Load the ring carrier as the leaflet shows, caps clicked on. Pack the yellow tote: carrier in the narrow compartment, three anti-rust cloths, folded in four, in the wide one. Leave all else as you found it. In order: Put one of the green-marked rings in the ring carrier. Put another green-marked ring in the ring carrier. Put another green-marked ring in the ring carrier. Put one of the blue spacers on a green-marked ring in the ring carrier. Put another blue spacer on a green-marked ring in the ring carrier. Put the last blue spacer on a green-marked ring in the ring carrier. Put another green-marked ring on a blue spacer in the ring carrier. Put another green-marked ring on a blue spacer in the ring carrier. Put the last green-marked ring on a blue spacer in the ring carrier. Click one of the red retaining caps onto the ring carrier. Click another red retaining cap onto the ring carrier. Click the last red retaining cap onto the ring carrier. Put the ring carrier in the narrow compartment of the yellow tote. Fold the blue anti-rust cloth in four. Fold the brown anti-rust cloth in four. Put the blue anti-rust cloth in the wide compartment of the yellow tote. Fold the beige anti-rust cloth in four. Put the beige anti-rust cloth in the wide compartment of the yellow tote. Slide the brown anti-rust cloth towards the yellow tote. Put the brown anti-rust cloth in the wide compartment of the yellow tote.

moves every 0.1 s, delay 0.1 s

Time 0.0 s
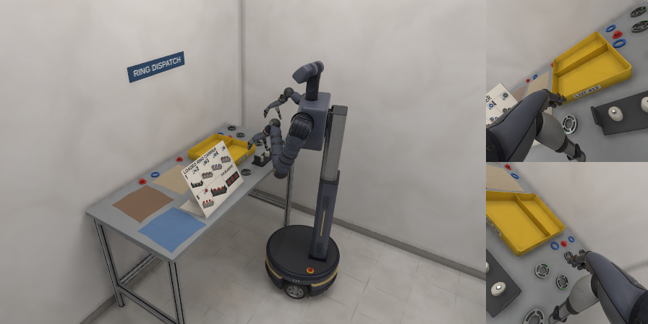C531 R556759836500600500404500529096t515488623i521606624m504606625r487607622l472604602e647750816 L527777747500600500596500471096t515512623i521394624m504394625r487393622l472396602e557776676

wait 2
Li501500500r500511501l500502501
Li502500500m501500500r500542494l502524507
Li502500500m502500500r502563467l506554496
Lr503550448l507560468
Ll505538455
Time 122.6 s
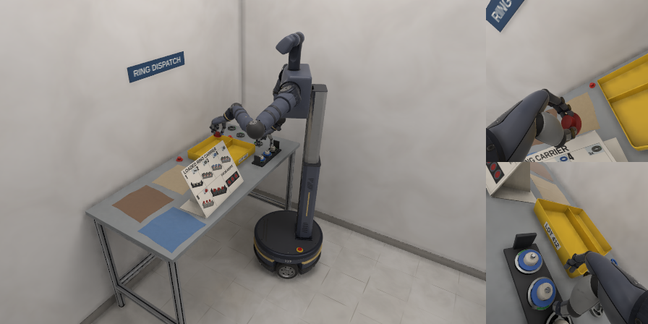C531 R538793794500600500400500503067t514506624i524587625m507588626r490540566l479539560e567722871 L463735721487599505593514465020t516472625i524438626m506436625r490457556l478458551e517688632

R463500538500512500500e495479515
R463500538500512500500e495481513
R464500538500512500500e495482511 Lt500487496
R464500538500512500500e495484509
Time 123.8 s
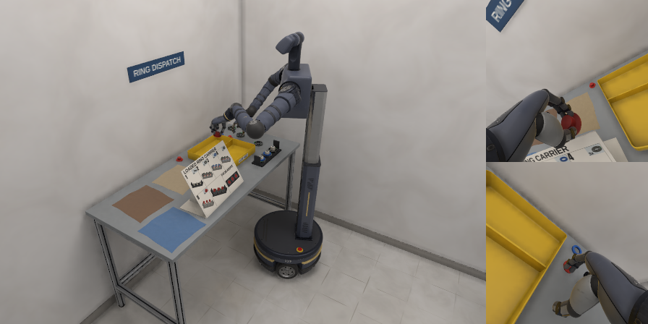C531 R490793842500600500416500554067t514506624i524587625m507588626r490540566l479539560e559704881 L463735721487599505593514465020t515472624i524438626m506435626r490457556l478458551e517688632

R463500537500512500500
R464500537501512500500
R464500537501512500500e480501492
R464500537500511500500
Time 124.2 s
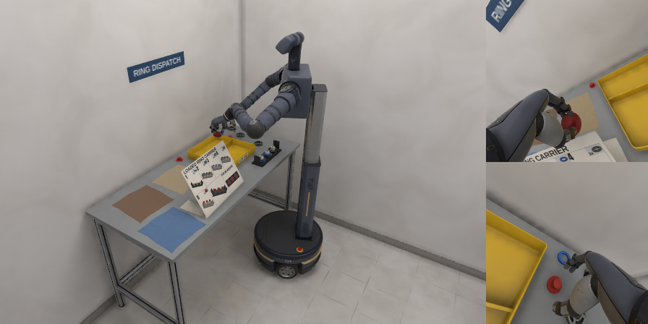C531 R474793858501600499427501568067t514506624i524587625m507588626r490540566l479539560e553705879 L463735721487599505593514465020t515472624i524438626m506435626r490457556l478458551e517688632

R463502537500512501500
R465506536501512501500
R472516528501509500500
R483528517
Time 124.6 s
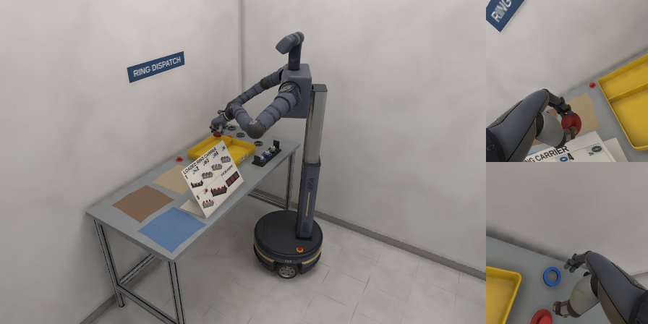C531 R459795874501600499440501580067t514506624i524587625m507588626r490540566l479539560e543708873 L463735721487599505593514465020t515472624i524438626m506435626r490457556l478458551e517688632

R492531507
R497524503501500501500
R499513501
R500505500
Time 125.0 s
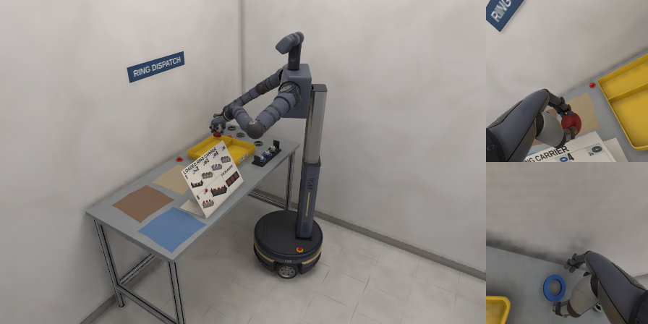C531 R453806879501600499443501582067t514506624i524587625m507588626r490540566l479539560e536714864 L463735721487599505593514465020t515472624i524438626m506435626r490457556l478458551e517688632

hold
hold
Rm500499500
R501503499
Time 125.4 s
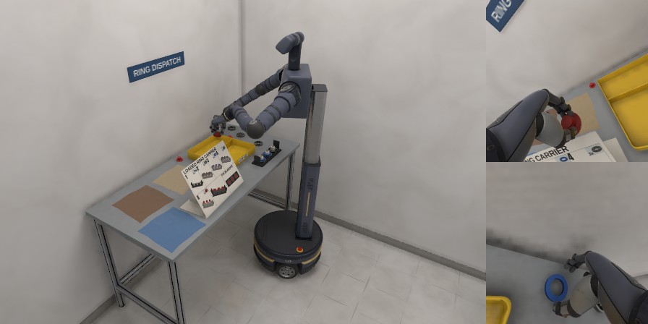C531 R453807879500600500443500582067t514506624i524587625m507588626r490540566l479539560e535715863 L463735721487599505593514465020t515472624i524438626m506435626r490457556l478458551e517688632

R501507498
R500509498
R500509500
R500509499
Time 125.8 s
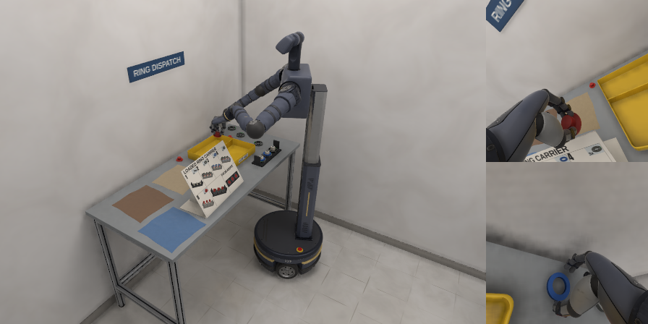C531 R453810879500600500443500582067t514506624i524587625m507587626r490540566l479539560e535716861 L463735721487599505593514465020t515472624i524438626m506435626r490457556l478458551e517688632

R501508500
R500506500
R500503500
hold
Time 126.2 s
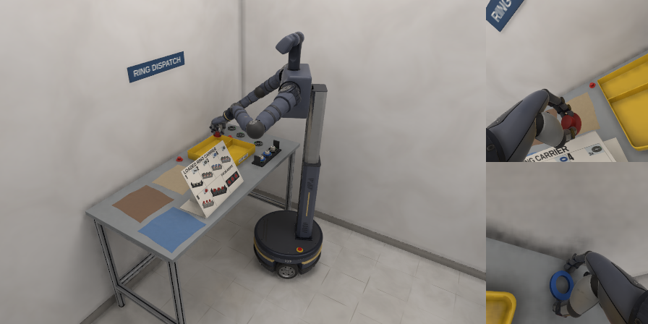C531 R453813879500600500443501582067t514506624i524587625m507587626r490540566l479539560e534718859 L463735721487599505593514465020t515472624i524438626m506435626r490457556l478458551e517688632

hold
R500502500
R500504500
R501504500
R501504500500500500500
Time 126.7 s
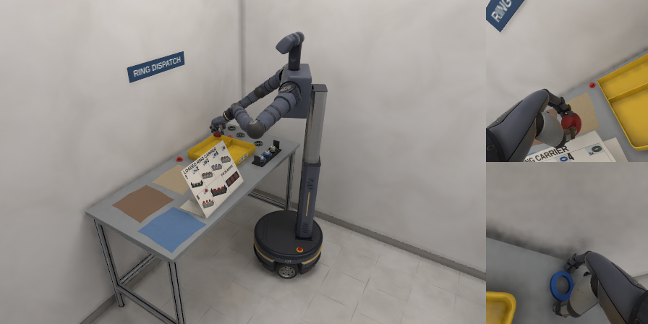C531 R453813879500600500443500582066t514506624i524587625m507587625r490540566l479539560e533718858 L463735721487599505593514465020t515472624i524438626m506435626r490457556l478458551e517688632

R501505500t501500500
Rt501501500m499501500
hold
Rm499502501
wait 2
Rt501509500i500491500m500492500
Rt501512500i500488500m500488500
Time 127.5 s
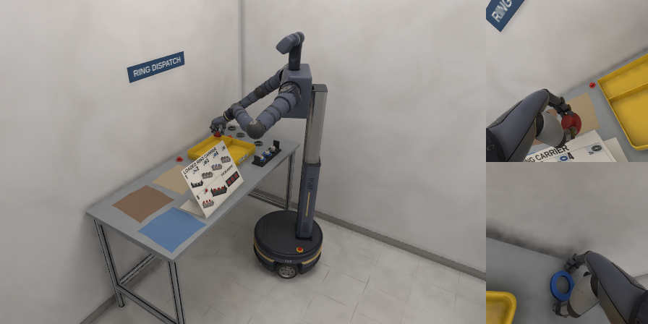C531 R453813879500600500443500582066t514506624i524587625m506587625r490540566l479539560e533719858 L463735720487599505593514465020t515472624i524438626m506435626r490457556l478458551e517688632

Rt500512500i500488500
Rt500512500i500495500m500490500
Rt500502500i499499500m501500500
Rt501507499i499497499m500498499r500501498l500500499
R501504500t501513499i499494499m500496499r500500497l500500497
R501504500t501516499i499493499m500494499r500500497l501500497
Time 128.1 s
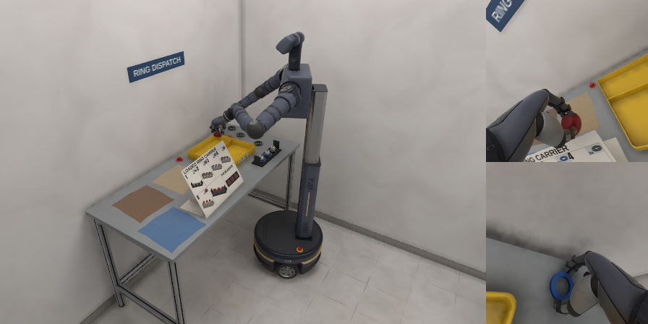C531 R453813879500600500443500582053t515510624i524578625m506578625r490540566l479539559e533719858 L463735721487599505593514465020t515472624i524438626m506435626r490457556l478458551e517688632

Rt501516499i499492500m500493499r500500497
Rt501516499m500493499r500500497l501501497
Ri499492499r500500497
hold
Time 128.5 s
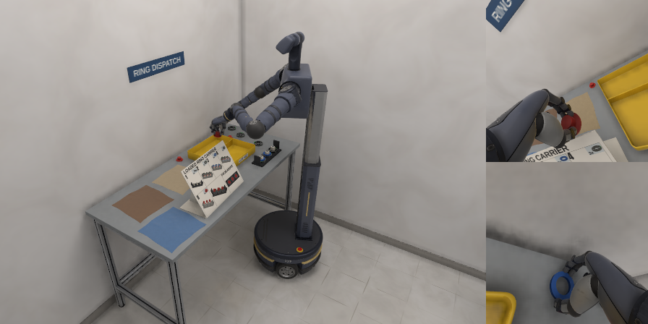C531 R453813879500600500443500582051t515511624i524577626m506577625r490540562l479539556e533719858 L463735721487599505593514465020t515472624i524438626m506435626r490457556l478458551e517688632

Rt501516498m500493498r500500497l500500498
hold
R501503500
R501502500r500501498l500501498
R501500500
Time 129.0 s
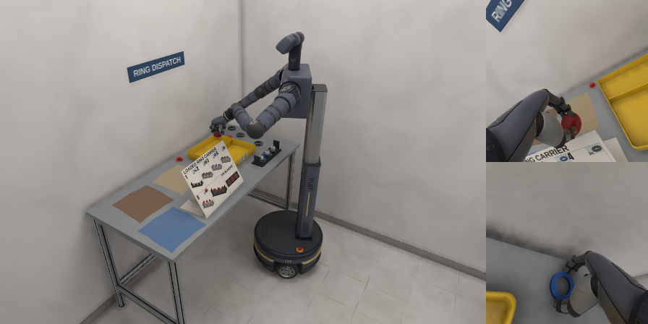C531 R453813879500600500443500582051t515511624i524577625m506577625r491540558l479540553e533718858 L463735721487599505593514465020t515472624i524438626m506435626r490457556l478458551e517688632

R501497500
R500495500r499502499l500501499
R500495500
hold
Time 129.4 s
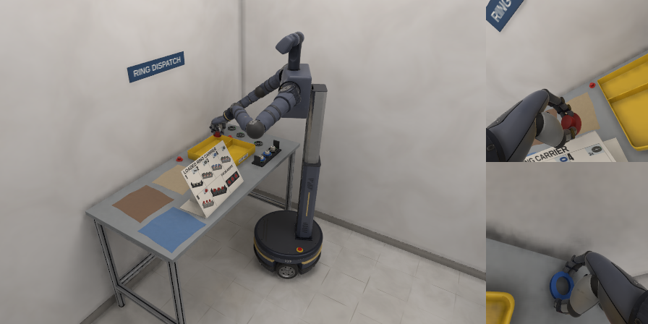C531 R453812879500600500443500582051t515511624i524577625m506577625r490542556l478541551e534718859 L463735721487599505593514465020t515472624i524438626m506435626r490457556l478458551e517688632

hold
hold
R501495499
R502488498t501515499r500501500
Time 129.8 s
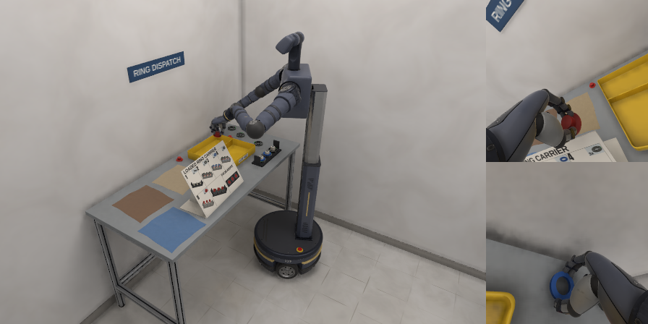C531 R453812879500600500443500582051t515511624i524577625m506577625r490542556l478542551e534718860 L463735721487599505593514465020t515472624i524438626m506435626r490457556l478458551e517688632

R506480497t500514499i499493499m500494499
R510475493500499500500
R521479486500494500500
R531487477500489500500
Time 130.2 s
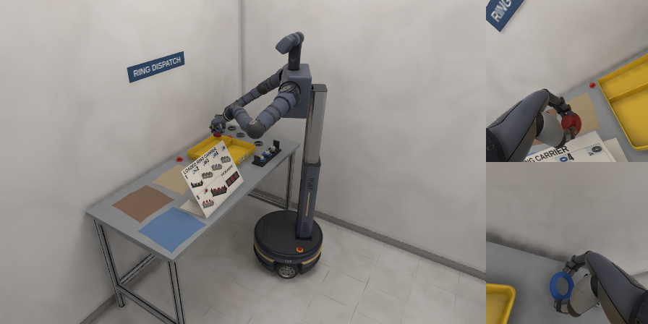C531 R456803876500600501442499581051t515511624i524577625m506577625r490543556l478542551e539714866 L463735721487599505593514465020t515472624i524438626m506435626r490457556l478458551e517688632

R538493473500487499500
R540495470499486499500e527487520
R540497470499485500500e525486518
R540498470499485500500
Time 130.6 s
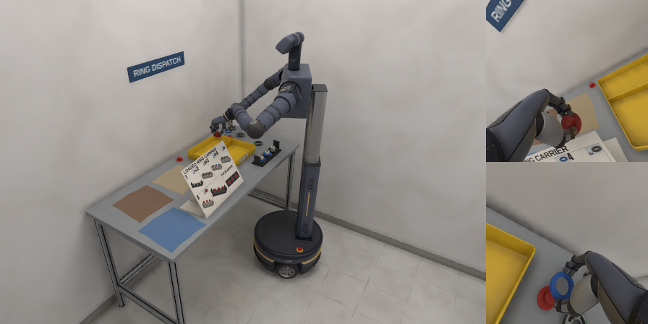C531 R473799865500600501427500568051t514511624i524577625m506577625r490543556l478542551e551709876 L463735721487599505593514465020t515472624i524438626m506435626r490457556l478458551e517688632

R541498470499486499500
R541497470500486499500
R540497470500486500500
R540497470499486500500
